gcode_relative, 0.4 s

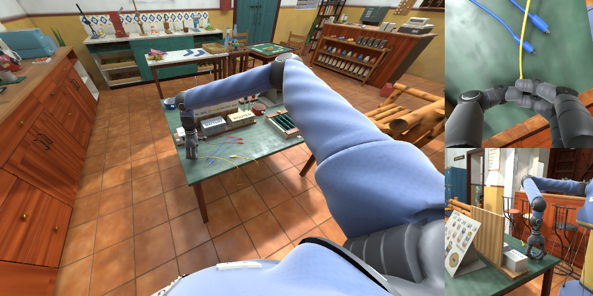R 761 1 12, -9 3 -100, -94 34 10, 0, tips 0 -5 155, 15 3 157, -15 3 157. Base. Camera 136 -23 709, 67 -17 -72, -24 -97 0

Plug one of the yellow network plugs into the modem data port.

G91 G1 X1.9 Y-0.8 Z-0.8 A-2.3 B-5.7 C0.1 S0.4
M100 (thumb) 0.0 -12.8 6.9
M100 (index) 0.0 11.9 5.7
M100 (middle) 0.0 11.9 6.1
